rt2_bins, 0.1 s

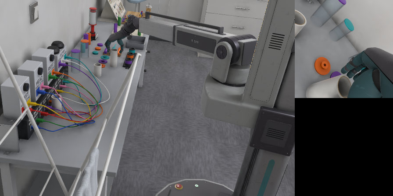R 763 -475 106, 5 -21 -98, 97 23 0, 60, tips 15 10 122, 21 85 123, 4 85 123, -12 86 120, -28 87 105. Base. Camera 51 1366 874, 22 -85 -48, -95 -30 10

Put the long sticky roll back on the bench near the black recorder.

0 128 128 126 128 128 128 91 128 128 128 128 128 128 128 128 128 128 128 128 128 128 128 128 128 128
